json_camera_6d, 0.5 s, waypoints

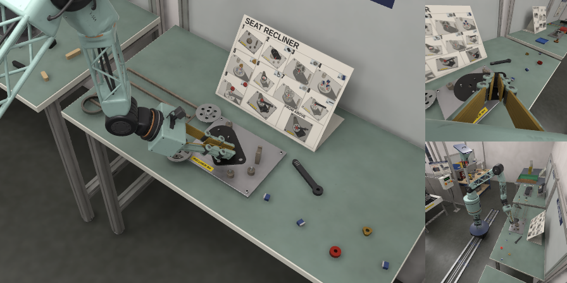R 39 25 1572, 82 28 49, 8 80 -59, 11. Base. Camera 2242, 0 -64 -77
{"arm": {"position": [0.039, 0.025, 1.572], "rotation": [0.560, -0.530, -0.637, 0.080, 0.800, -0.594], "gripper": 0.011}, "base": [0.000, 0.000, 0.000]}

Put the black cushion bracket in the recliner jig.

{"arm": {"position": [0.079, 0.012, 1.591], "rotation": [0.632, -0.595, -0.497, 0.211, 0.749, -0.628], "gripper": 0.000}, "base": [0.000, 0.000, 0.000]}
